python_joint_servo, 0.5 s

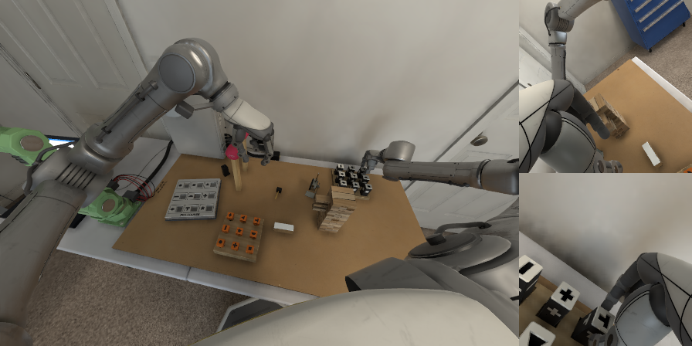R joints 15 87 -55 89 37 -27 77, 529 -702 70, 0 0 -100, 87 -49 0, 18, tips 15 27 134, 17 74 136, 6 47 80, -11 43 71. L joints 74 22 -40 115 100 -88 -16, 441 -115 390, 0 0 -100, 51 86 0, 18, tips 15 -27 134, 16 -75 135, 7 -47 80, -11 -43 71. Torso joints 751. Base. Head -18 48. Camera 130 -28 698, 63 -21 -74, -31 -95 0
right.servo_j([0.270, 1.521, -0.967, 1.554, 0.646, -0.464, 1.344])
right.gripper.move(0.018)
right.move_thumb(0.015, 0.027, 0.134)
right.move_index(0.017, 0.074, 0.136)
right.move_middle(0.006, 0.047, 0.080)
right.move_ring(-0.011, 0.043, 0.071)
left.servo_j([1.284, 0.379, -0.706, 2.002, 1.749, -1.535, -0.286])
left.gripper.move(0.018)
left.move_thumb(0.015, -0.027, 0.134)
left.move_index(0.016, -0.075, 0.135)
left.move_middle(0.007, -0.047, 0.080)
left.move_ring(-0.011, -0.043, 0.071)
torso.move(0.751)
base.move(0.000, 0.000, 0.000)
head.move(-0.314, 0.836)

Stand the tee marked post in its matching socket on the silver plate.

right.servo_j([0.269, 1.517, -0.967, 1.550, 0.642, -0.463, 1.344])
right.gripper.move(0.000)
right.move_thumb(0.015, 0.033, 0.133)
right.move_index(0.017, 0.066, 0.134)
right.move_ring(-0.011, 0.043, 0.072)
left.gripper.move(0.017)
left.move_thumb(0.015, -0.027, 0.135)
